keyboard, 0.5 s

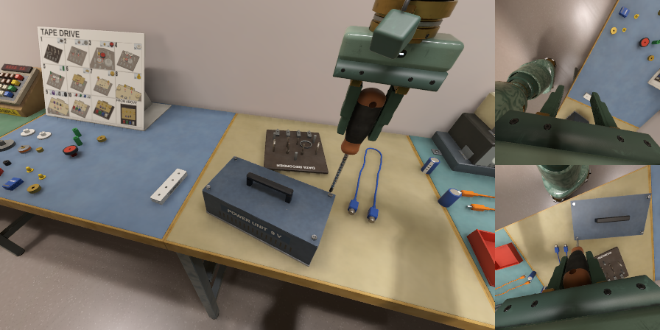R 164 173 266, -1 100 0, -93 -1 37, 32. L -360 131 235, 0 100 0, 0 0 100, 50. Base. Head 0 43. Camera 1255, 0 68 73, 100 0 0

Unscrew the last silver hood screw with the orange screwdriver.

R> d1 k1 e54 x32
